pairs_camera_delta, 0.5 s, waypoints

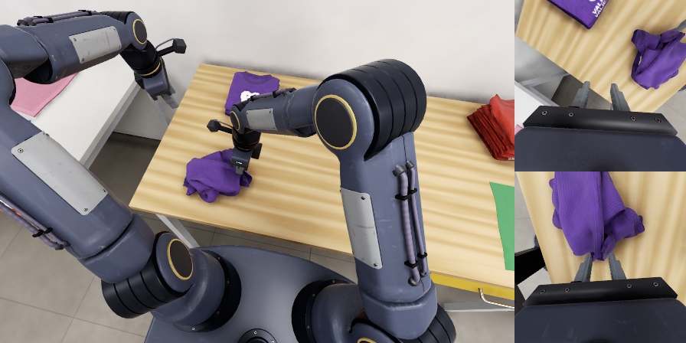R -48 -19 749, -14 47 87, 21 -85 49, 31. L -240 -210 704, 11 30 95, 30 90 -32, 38. Base. Head 12 60. Camera 1547, 0 -50 -87

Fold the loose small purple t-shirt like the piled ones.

R: position x=-12 y=+8 z=+20 rotation rx=-0.1 ry=+0.1 rz=+0.0 | L: position x=+0 y=+0 z=+0 | base forward=+0 left=+0 turn_left=+0.0
